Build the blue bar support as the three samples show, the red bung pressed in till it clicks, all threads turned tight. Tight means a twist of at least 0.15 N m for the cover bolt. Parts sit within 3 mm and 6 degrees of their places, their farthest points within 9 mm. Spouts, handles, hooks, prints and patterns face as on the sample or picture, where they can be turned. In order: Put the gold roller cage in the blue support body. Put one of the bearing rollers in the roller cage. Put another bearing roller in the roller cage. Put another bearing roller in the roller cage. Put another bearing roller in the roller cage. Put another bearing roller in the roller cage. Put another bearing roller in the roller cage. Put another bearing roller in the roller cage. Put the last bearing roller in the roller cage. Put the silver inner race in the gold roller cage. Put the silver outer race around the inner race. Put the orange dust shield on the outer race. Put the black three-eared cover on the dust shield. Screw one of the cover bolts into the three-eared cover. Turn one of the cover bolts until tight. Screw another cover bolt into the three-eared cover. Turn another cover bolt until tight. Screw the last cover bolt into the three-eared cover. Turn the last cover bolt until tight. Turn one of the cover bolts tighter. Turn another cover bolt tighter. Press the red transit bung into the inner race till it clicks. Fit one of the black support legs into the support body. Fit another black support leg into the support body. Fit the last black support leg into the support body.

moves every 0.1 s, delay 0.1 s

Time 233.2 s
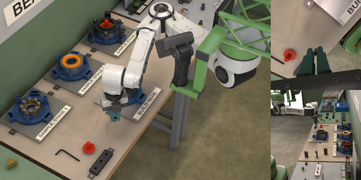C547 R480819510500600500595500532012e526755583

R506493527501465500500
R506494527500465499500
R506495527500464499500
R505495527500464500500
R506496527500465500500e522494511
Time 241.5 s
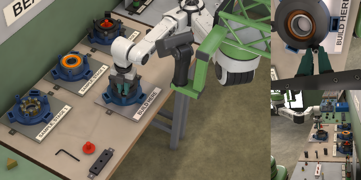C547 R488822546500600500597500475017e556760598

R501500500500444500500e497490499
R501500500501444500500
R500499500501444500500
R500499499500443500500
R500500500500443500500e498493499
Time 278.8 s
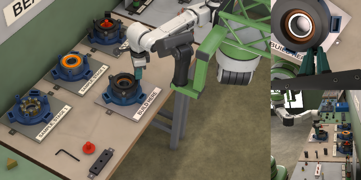C547 R502825570500600500493500600012e582760602

R500500500500556501500
R500500500500556500500
R500500500500556500500e499507499
R500500500500556500500
R500500500500556500500
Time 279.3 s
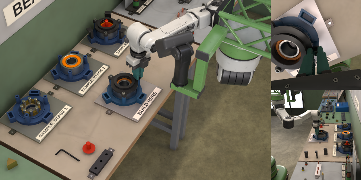C547 R502825570500600500575500566012e583765602

R500500500500556500500
R500500500500556500500
R500500500500556500500e499510498
R500500500500556500500
R500500500500556500500
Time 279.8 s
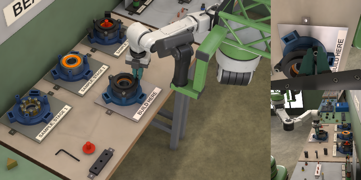C547 R502825570500600500592500460012e583771601

R500500500500556500500e501511498
R501500500500556500500e501505499
R501500500500557500500e502492502
R500500500500557500500
R500499500500556500500e500505499
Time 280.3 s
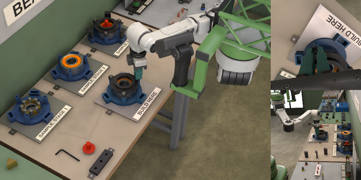C547 R502825570500600500514500401012e583773600

R500499500500556500500
R500499500500557501500e501495501
R500500500500557501500e501490502
R500500500500553500500
R500500500500534500500
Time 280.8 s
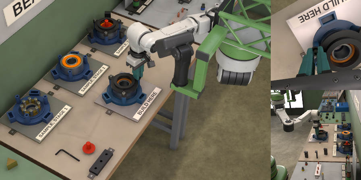C547 R502825570500600500429500429012e583773600

hold
R500500500500503500500
hold
hold
R500500500500519500500
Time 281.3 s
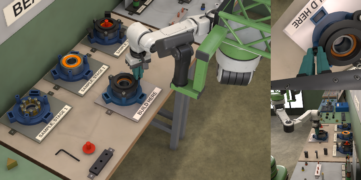C547 R502825570500600500411500454012e583775600

R500500500500535500500e500500500
R500500500500528500500
hold
hold
R500499499500501500500
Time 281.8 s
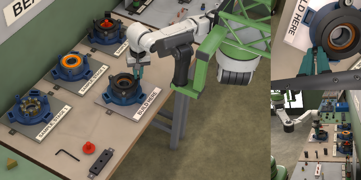C547 R502825570500600500401500486012e583775600

hold
hold
R500499500500520500500e501502500
R500499500500536501500
R500500500500528501500
hold
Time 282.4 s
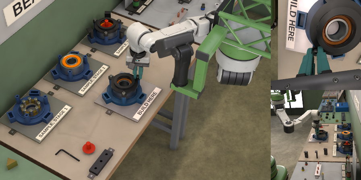C547 R502825570500600500402500517012e583776599

R500500500500502500500
hold
hold
R500500500500500500510
R500500500500500500504
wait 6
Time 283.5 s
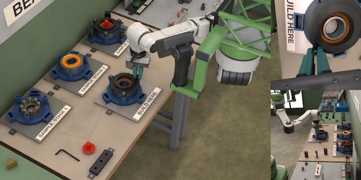C547 R502825570500600500402500522012e583777599

hold
hold
R500495499e500489503
R500490499500498500500e499479505
R500487500500487500500e499472506
R500487500500474500503
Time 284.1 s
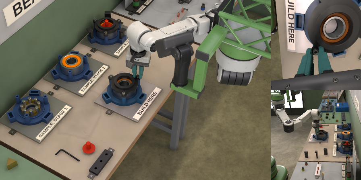C547 R502823570500600500402500521016e583773600

R498487500500462500500
R495489500500454500500
R492490500500450499500e491486502
R491492500500449499500e491486502
R490494500500448500500e489490500
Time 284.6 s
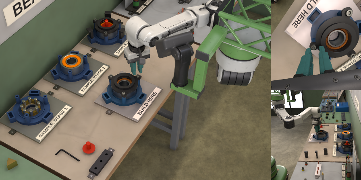C547 R501817570500600500408500461019e580764602

R489495500500448500500e490494500
R488496500500449500500e489493500
R488497500500449500500
R488497500500449500500
R488498500500449500500
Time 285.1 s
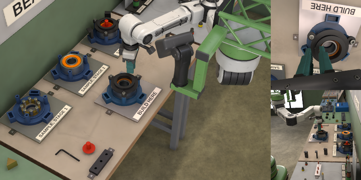C547 R494815570500600500486500401019e575760602

R488498500500449500500e489495499
R488499500501448500500e489494499
R488499500501448500500e487495498
R488500500500449500500e488497498
R488500500500449500500e488496498
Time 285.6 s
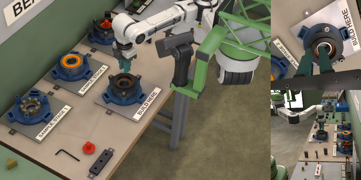C547 R488814571500600500572500431019e568758601

R488501500500449500500e489498498
R488501500500449500500e490500498
R488502500500448500500e490498498
R488503500500448500500e488499497
R488503500500449500500e491499498
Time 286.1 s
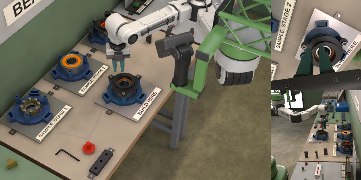C547 R481815571500600500598500518019e562756600

R489504500500449500500e492500498
R490505500500449500500e490502497
R490506500500449500500e493501498
R491509500500450500500e493501498
R494508500500456500500
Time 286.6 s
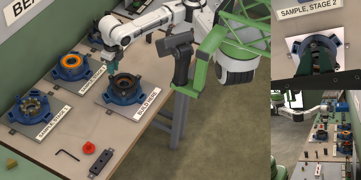C547 R476817571500600500544500590019e557757599

R497506500500464501500
R499505500500479501500
hold
hold
hold
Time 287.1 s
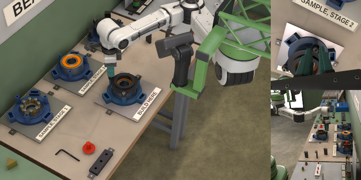C547 R474820571500600500493500600019e556758598

R500504500
R500507500
R500509500
R501508500
R501505500
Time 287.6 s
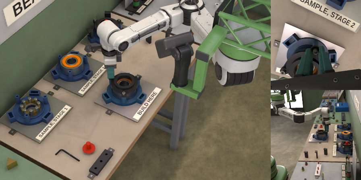C547 R474824571500600500494500600019e556759598

R500502500
hold
R500499500500500500489
R500499500
R500500500
hold
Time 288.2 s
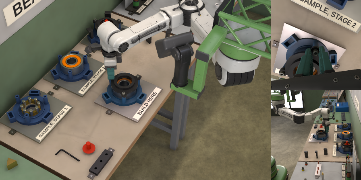C547 R474824571500600500494500600019e556760598

hold
hold
hold
hold
R500499500500522500494e500499500
R500499500500545500500
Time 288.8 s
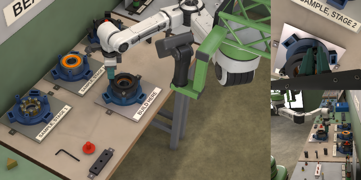C547 R474825571500600500497500600012e556761598

R500499500500554500500
R500499500500555500500e499506499
R500499500500555500500
R500499500500555500500e499505499
R500499500500555500500
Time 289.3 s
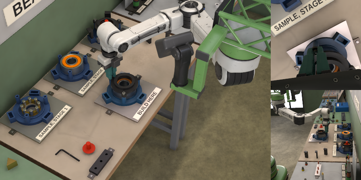C547 R474825571500600500582500558011e556763598

R500499500500555500500e500507499
R500499500500555500500
R500499500500555500500e500506499
R500499500500555501500
R500499500501556501500
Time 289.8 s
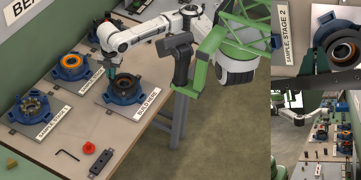C547 R474825571500600500592499462011e556767597

R500499500500556500500e500507499
R500499500500555500500
R500499500500555500500
R500499500500555500500e500509498
R500499500500555500500
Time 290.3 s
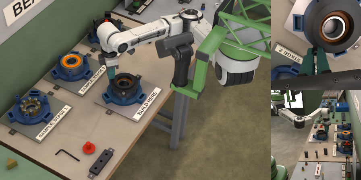C547 R474825571500600500516500401011e556772596

R500499500500555501500
R500499500500555501500e499509497
R500499500500555500500e499494501
R500499500500556500500e500492502
R501499500500556500500
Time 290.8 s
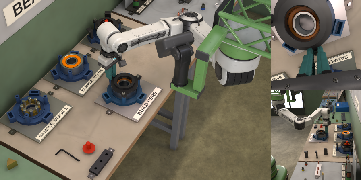C547 R474825571500600500426500433012e556775595

R500499500500556500500e500508498
R500499500500553500500e499495501
R500499500500533501500e500488503
R500499499500513501500
hold
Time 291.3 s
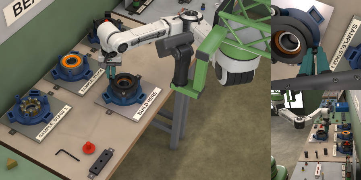C547 R474825571500600500400500506012e556774596

hold
R500499499500519500500
R500499499500535500500e499507498
R500499500500528500500
hold
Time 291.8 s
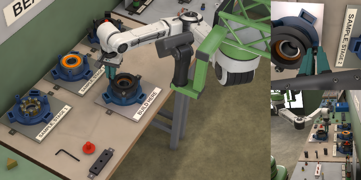C547 R474825571500600500407500536012e556775595

R500499500500503500500
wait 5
R500498500
hold
hold
R500498500500516500500
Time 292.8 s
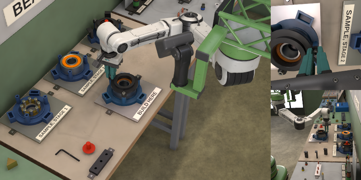C547 R474825571500600500409500541012e556775595

R500498500500529501500e501504499
R500498500500523501500
hold
hold
hold
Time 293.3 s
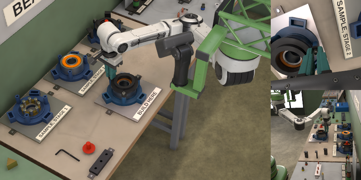C547 R474825571500600500424500565012e556777595

R500498500500500500510
R500498500500500500505
hold
hold
hold
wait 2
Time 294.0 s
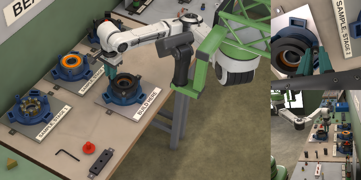C547 R474824571500600500424500565017e556777595

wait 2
R500494500
R500489500500496500500
R500491500500479500500
R501497500500461500500
R501500500500452499500e500489503
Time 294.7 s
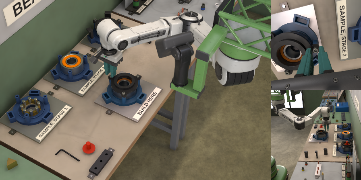C547 R474821571500600500412500548017e555775595

R500499500500450500500
R500499500500450500500
R500500499500449500500e500490502
R500500500500449500500
R500500500500453500500
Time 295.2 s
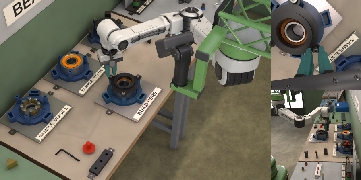C547 R474821571500600500405500468017e556770597

R500506500500470499500
R500510500
R501508500
hold
hold
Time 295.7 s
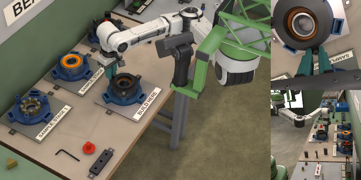C547 R474824571501600500429500430017e556770597

R500499500500500501491
hold
R500500500500500500500
hold
hold
